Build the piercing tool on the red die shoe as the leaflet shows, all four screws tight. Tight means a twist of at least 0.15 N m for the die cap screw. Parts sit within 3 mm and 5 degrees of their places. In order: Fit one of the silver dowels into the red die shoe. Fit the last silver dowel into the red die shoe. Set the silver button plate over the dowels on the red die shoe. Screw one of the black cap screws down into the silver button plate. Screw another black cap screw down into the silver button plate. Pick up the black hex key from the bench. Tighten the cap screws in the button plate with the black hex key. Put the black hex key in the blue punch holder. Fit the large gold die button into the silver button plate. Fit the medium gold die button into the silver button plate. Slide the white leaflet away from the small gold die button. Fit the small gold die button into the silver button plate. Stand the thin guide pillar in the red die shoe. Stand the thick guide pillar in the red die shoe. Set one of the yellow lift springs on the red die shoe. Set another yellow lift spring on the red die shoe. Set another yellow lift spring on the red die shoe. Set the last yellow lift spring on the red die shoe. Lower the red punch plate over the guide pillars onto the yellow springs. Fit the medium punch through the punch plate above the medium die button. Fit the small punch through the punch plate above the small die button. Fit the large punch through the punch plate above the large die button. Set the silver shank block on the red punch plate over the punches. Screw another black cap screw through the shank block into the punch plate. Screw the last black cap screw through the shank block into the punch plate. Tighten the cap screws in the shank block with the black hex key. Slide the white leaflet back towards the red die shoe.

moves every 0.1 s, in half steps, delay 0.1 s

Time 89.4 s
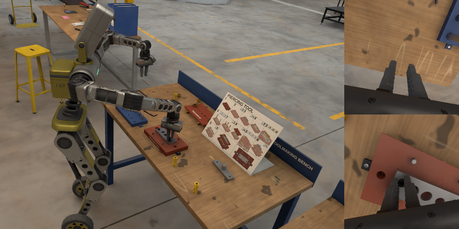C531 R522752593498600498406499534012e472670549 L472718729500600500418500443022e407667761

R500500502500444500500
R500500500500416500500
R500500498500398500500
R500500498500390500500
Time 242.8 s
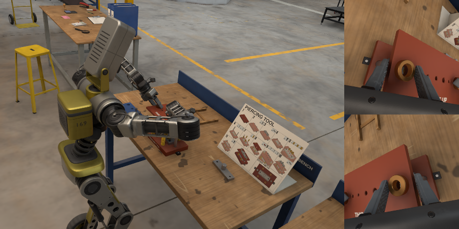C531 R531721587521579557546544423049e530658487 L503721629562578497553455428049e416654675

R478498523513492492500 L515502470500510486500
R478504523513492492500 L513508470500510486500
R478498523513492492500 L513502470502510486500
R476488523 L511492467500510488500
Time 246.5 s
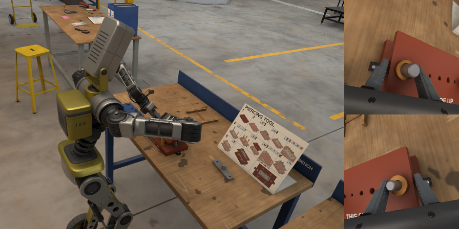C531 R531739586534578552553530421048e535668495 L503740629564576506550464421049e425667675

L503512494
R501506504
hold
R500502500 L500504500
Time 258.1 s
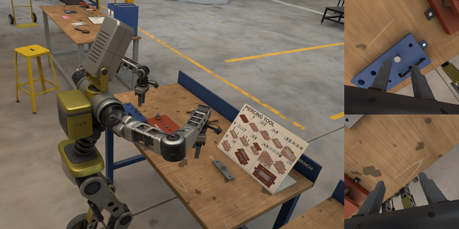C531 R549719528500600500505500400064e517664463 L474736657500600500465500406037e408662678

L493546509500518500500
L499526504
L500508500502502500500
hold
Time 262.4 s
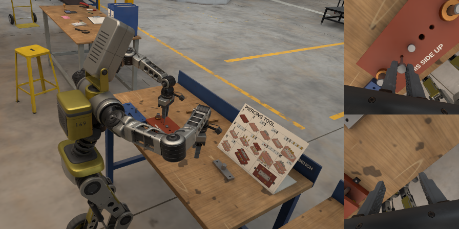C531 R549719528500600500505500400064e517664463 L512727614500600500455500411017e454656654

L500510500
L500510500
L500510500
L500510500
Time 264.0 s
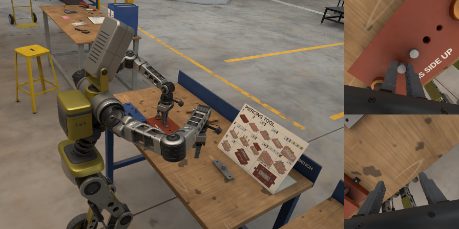C531 R549719528500600500505500400064e517664463 L512736614500600500455500411017e455660654

L500510500
L500510500
L500510500
L500508500
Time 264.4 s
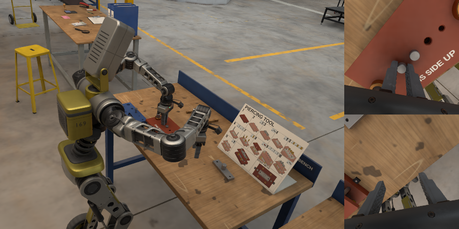C531 R549719528500600500505500400064e517664463 L512738614500600500455500411017e456661654

hold
L500500500500500500513
hold
hold
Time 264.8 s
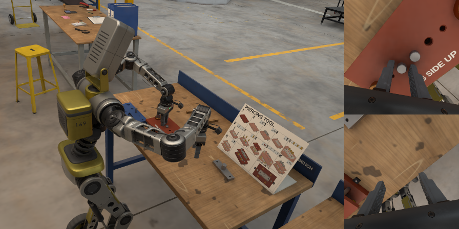C531 R549719528500600500505500400064e517664463 L512739614500600500455500411030e456662654

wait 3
L500476502
L493450507500502500507
L470438534500508500500
L448438563500510500500
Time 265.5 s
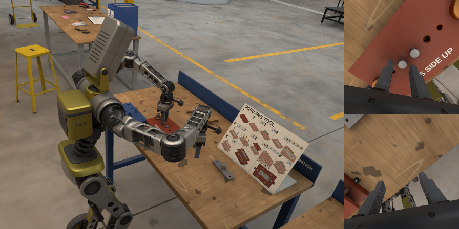C531 R549719528500600500505500400064e517664463 L511734615500600500454500411034e454659655

L430456584500510500500e412472559
L420480597500512500500e399488561
L417494600500510500500e392504558
L417502602500510502500e389512549
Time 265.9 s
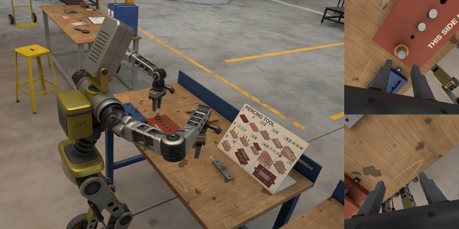C531 R549719528500600500505500400064e517664463 L497724632501600500447500415037e435654668

L415510600500510502500e389520539
L418518596502510502500e392526530
L427528588502510500500e408530518
L438538575500510500500e423530510
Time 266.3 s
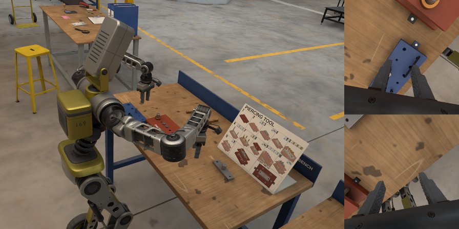C531 R549719528500600500505500400064e517664463 L478726654500600500441500420037e411658677

L452552559500510502500
L465562543502508502500
L480562525502506500500
L492550511500504500500
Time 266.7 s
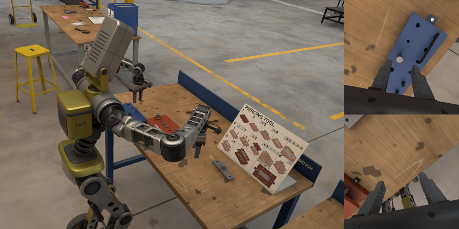C531 R549719528500600500505500400064e517664463 L467737668500600500435500424037e398665678

L498528502500502500500
L500508500
hold
hold
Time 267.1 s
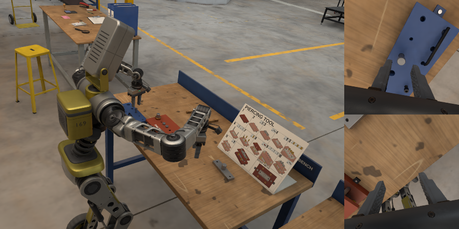C531 R549719528500600500505500400064e517664463 L466744669500600500433500426037e398668679

L502514500
L502528500
L500532500
L500528500
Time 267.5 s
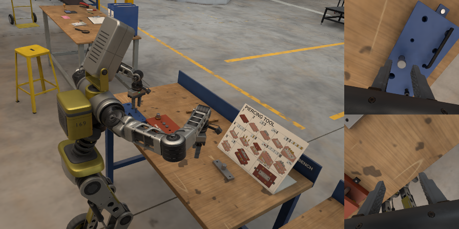C531 R549719528500600500505500400064e517664463 L466748669500600500433500426037e398669679

L500518500
hold
hold
L502498500500500500464
hold
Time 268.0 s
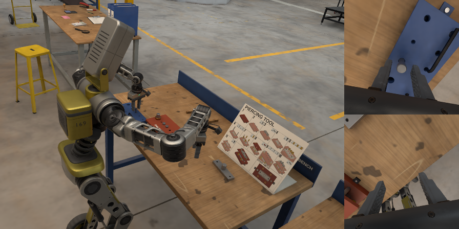C531 R549719528500600500505500400064e517664463 L466751669500600500433500426037e399670679

L500500500
hold
hold
hold
L500476500
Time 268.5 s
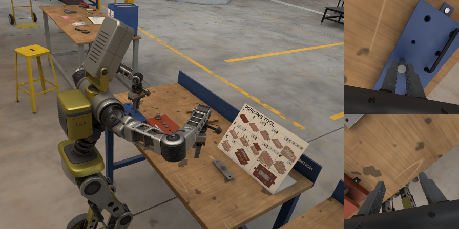C531 R549719528500600500505500400064e517664463 L466751669500600500433500426017e399670679

L501446496
L504416485500504500500e488468496
L511400467500508500500e501460494
L525412431500510500500e527460494
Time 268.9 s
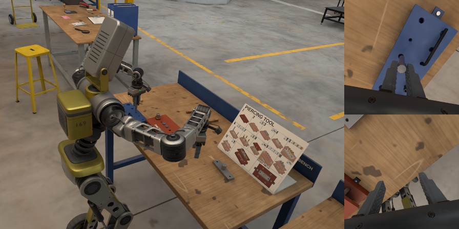C531 R549719528500600500505500400064e517664463 L467740668500600500432500426017e398666679

L536436398500510502500e558460493
L547460384500510502500e583462489
L554478379498508500500e598466479
L563484382498508500500
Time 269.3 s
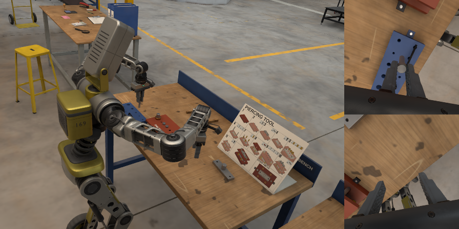C531 R549719528500600500505500400064e517664463 L474725648500600501427500432017e409657677

L574482390500508500500
L587482398498510498500
L594482403498510498500
L603482413498508500500e607492424
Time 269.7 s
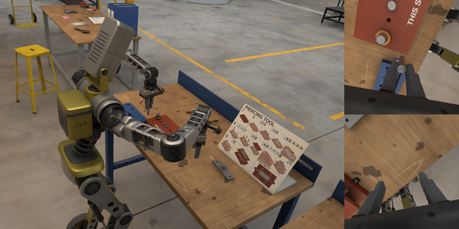C531 R549719528500600500505500400064e517664463 L490721623500600500422500437017e435652667

L607486422500508500500e598498416
L602500431500510498500e586512418
L590516443500510498500
L558534469498506498500
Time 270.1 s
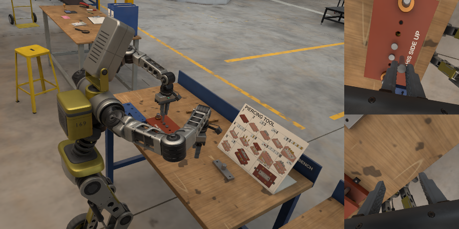C531 R549719528500600500505500400064e517664463 L512719605499600500418499442017e457652649

L526544490498504498500
L508530503
hold
hold
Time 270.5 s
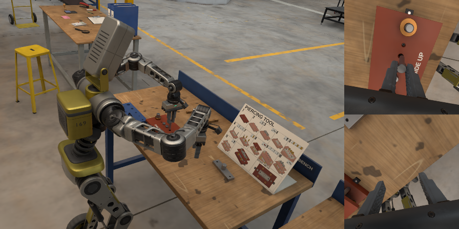C531 R549719528500600500505500400064e517664463 L520726600500600499416499445017e463658643

hold
hold
L502504502
L502508502
L502512500502500500500
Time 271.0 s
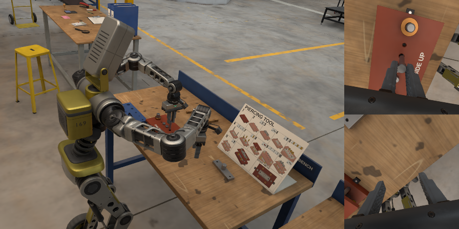C531 R549719528500600500505500400064e517664463 L520726601500600499416500445017e463658643

L502512500
L502510500
L500510502
L500510502
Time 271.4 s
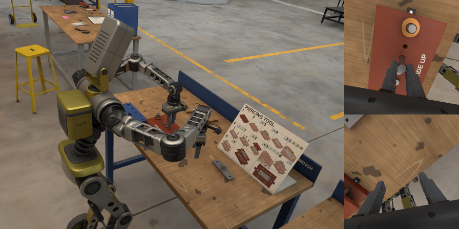C531 R549719528500600500505500400064e517664463 L521729601500600500416500445017e464659642

L500510502
L500510500
L500510500
L500510500
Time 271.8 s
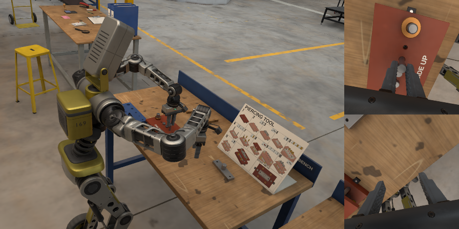C531 R549719528500600500505500400064e517664463 L520731601500600500416500445017e464661643

L500510500
L502510500
L502510500
L500510502
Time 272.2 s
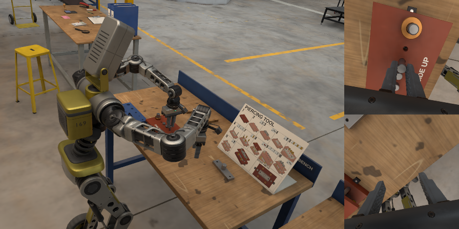C531 R549719528500600500505500400064e517664463 L520734601499600500416500445017e464662642

L500510502500500498500
L500510502
L502512502
L502512502
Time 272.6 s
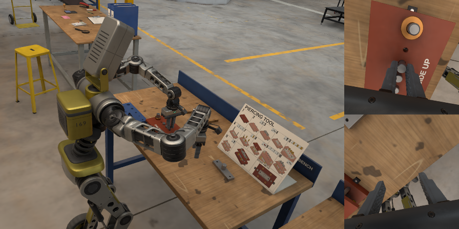C531 R549719528500600500505500400064e517664463 L520736601500600500416500445017e464663643

L502510502
L502510502
L502510502
L502506502
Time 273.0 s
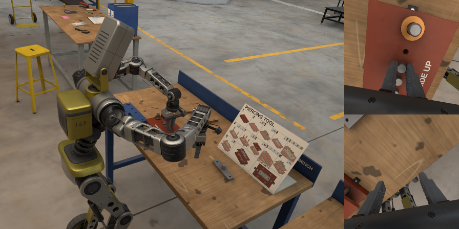C531 R549719528500600500505500400064e517664463 L520738601500600500416500445017e465664643

L502502502500500500512
hold
L500500500
hold
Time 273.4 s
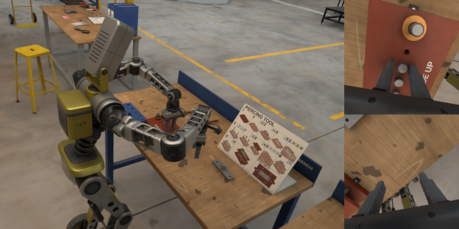C531 R549719528500600500505500400064e517664463 L521739601500600500416500445029e465665643

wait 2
R513508506500510500490 L500478500500498500500
R530518515500522500500 L495456505500496500500
R551532526500538500500 L473442528500492500500
R569544537500552500500e540502555 L449440555500486500500
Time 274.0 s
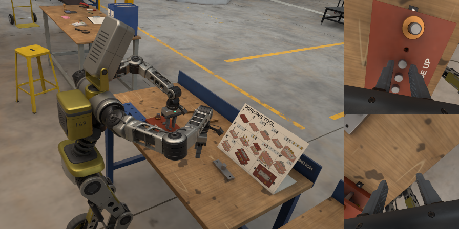C531 R552721529500600500497500400054e519663465 L520734601500600500417500444029e464662643

R582552545500564500500 L433452577500484500500e428458570
R592558549500570498500 L422468587500484502500e415468574
R595558549500574498500 L417476590500484502500e406480572
R593558549500572498500 L417480592500484500500e398488567
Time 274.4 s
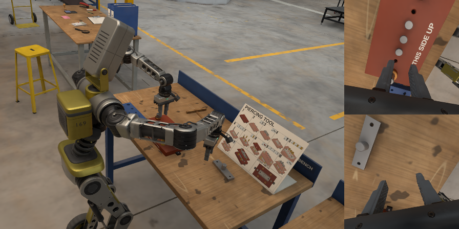C531 R570732539499600500453500412054e529663481 L506723617501600500424501435029e449653658

R588554546500566498500 L417482592500484502500e394494558
R577546540500558498500 L417480592500484502500e393500548
R556534529500542498500 L415480590500484502500e388506541
R536520518500528498500 L415480592502486502500e386508531
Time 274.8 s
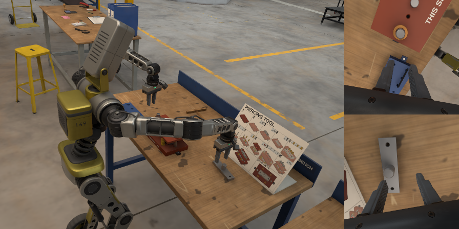C531 R588744549499600500416499446054e536669503 L488718637501600500432500426029e425652671

R517508509 L417482592502486502500
L417482592500484502500
R500500500 L417482592500484500500
L417484590500484500500
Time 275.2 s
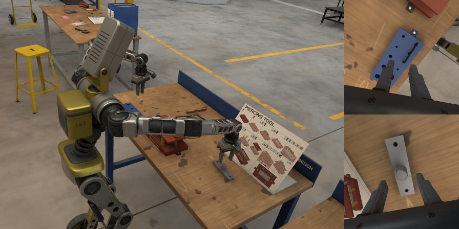C531 R593747551500600500410500456054e537672510 L470714657500600500441500419029e400656677

L424498583500484502500
L436512573502484502500
L458528548502488502500
L478536523500492502500
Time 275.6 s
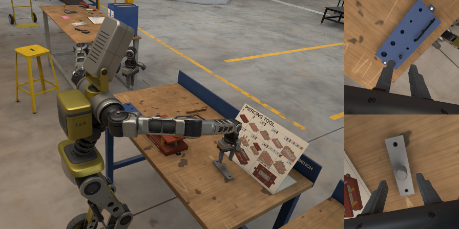C531 R593747551500600500410500456054e537672510 L453713675501600500452500412029e381665676

L493524509
R500500500500502500500
R500500500
hold
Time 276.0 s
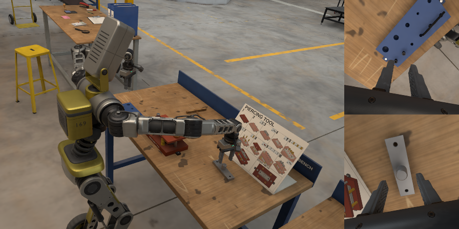C531 R593747551500600500410500457054e537672510 L451718678500600499455500411029e378667675

hold
hold
R500520500
R500538498
R500546498
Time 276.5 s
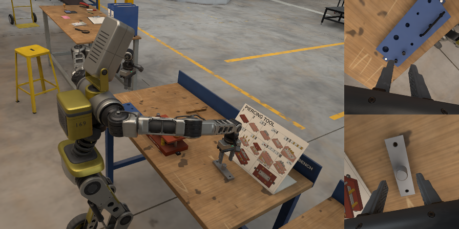C531 R593748551500600500410500457054e537673510 L451718678500600500455500411029e379667675

R500540500
R500524500
hold
hold
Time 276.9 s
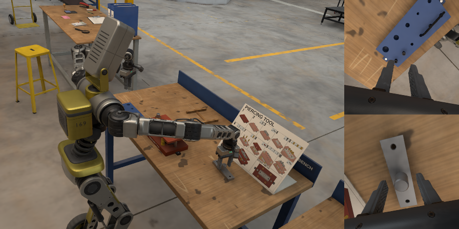C531 R593757551500600500410500457054e537678512 L451718678500600500455500411029e379667675

R500498500500500500460
R500500500500500500460
R500500500500500500460
R500500500500500500476
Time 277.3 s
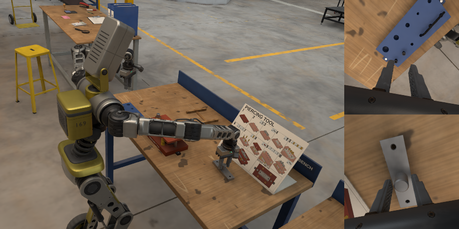C531 R593756551500600500410500457024e537678512 L451718678500600500455500411029e379667675

hold
hold
R500480500500492500500
R500458500500480500500
R502422500502460500500
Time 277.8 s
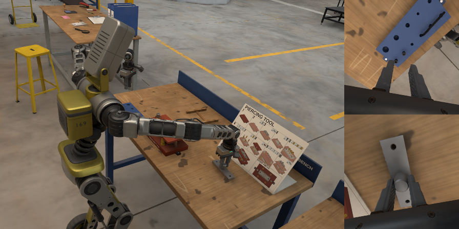C531 R593755551500600499412499453025e537677511 L451718678500600500455500411029e379667675

R498396502502442500500
R495388505500432498500
R488394510500428498500
R475412520500426500500
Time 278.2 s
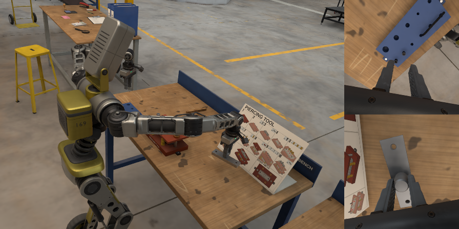C531 R592734551500600500442500419025e537668507 L451718678500600500455500411029e379667675

R459432528500426500500
R445448540500426500500
R436458547500426500500
R429468552500426500500e494476499
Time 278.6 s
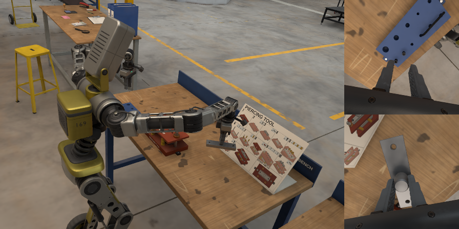C531 R582720558500600500496500400025e535661504 L451718678500600500455500411029e379667675

R424476557500426500500e495480505
R418484560500426500500e498486514
R413488563500428500500e499488520
R409492567500428500500e499490530
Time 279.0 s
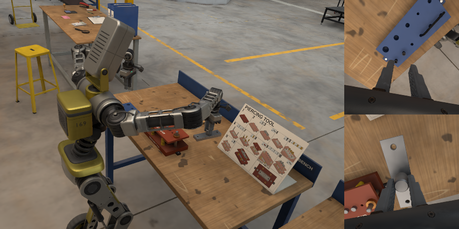C531 R565717571500600500551499414025e534657505 L451718678500600500455500411029e379667675

R406494568500426500500e498490538
R407496566500426502500e497492544
R409494567500428502500
R409494567502428500500
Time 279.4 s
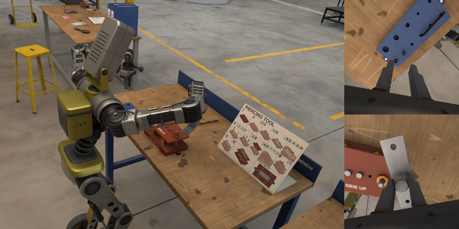C531 R545716586500600500590500456025e534655514 L451718678500600500455500411029e379667675

R409496565502426500500
R413504561500426500500
R422512557500428500500
R436526547500430500500
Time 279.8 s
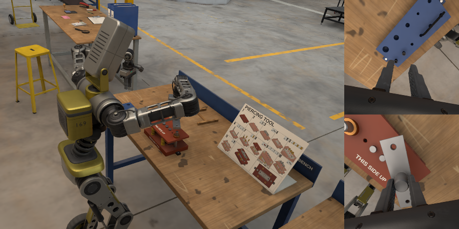C531 R525717601500600500599500512025e533655527 L451718678500600500455500411029e379667675

R450538535500434500500
R471540520500452500500e496520528
R489532508500472500500e500516510
R500516502502488500500e502508502
